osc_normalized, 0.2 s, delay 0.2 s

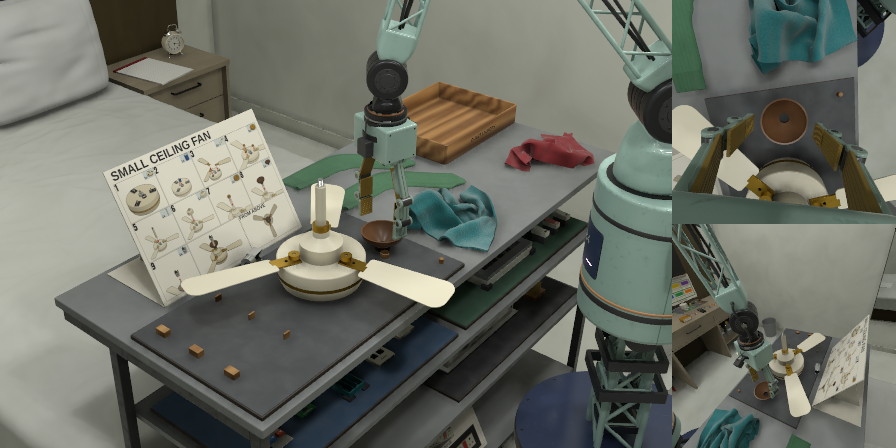R 608 20 892, 0 0 -100, -60 80 0, 115. Base. Camera 627 1719 1885, 4 -86 -51, -100 -5 0

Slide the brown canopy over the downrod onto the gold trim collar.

[0.000, 0.000, -0.076, 0.000, 0.000, 0.000, -0.31, 0.000, 0.000, 0.000]
